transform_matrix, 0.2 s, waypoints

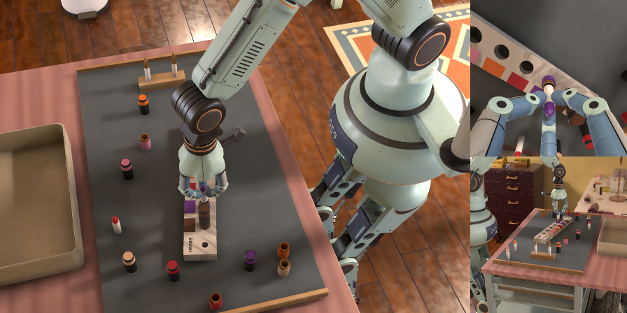R 467 133 103, -1 0 -100, 16 99 0, 8, tips 0 -11 146, 10 6 146, -11 7 146. Base. Camera 596 783 1073, -18 -58 -79, -96 27 2
matrix: -0.987 0.160 -0.007 0.467 0.160 0.987 0.001 0.133 0.007 0.000 -1.000 0.103; gripper: 0.008; thumb: 0.000 -0.011 0.146; index: 0.010 0.006 0.146; middle: -0.011 0.007 0.146
base: 0.000 0.000 0.000

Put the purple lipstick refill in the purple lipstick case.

matrix: -0.987 0.159 -0.006 0.467 0.159 0.987 0.001 0.133 0.006 0.000 -1.000 0.097; gripper: 0.026; thumb: 0.000 0.014 0.129; index: -0.021 -0.012 0.119; middle: 0.020 -0.012 0.118
